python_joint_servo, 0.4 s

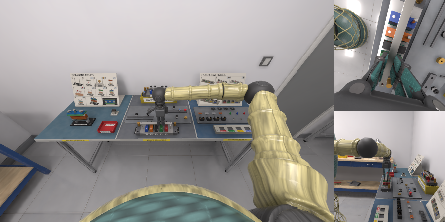R joints 93 38 81 113 -91 -83 -6, 663 -65 95, 1 0 -100, 99 -16 1, 18. Torso joints 680. Head -10 42. Camera 133 -15 677, 73 -12 -67, -17 -99 0
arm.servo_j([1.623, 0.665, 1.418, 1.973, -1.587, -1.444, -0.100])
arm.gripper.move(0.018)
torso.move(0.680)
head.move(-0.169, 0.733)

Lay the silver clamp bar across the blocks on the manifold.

arm.servo_j([1.616, 0.666, 1.407, 1.974, -1.599, -1.429, -0.099])
arm.gripper.move(0.010)
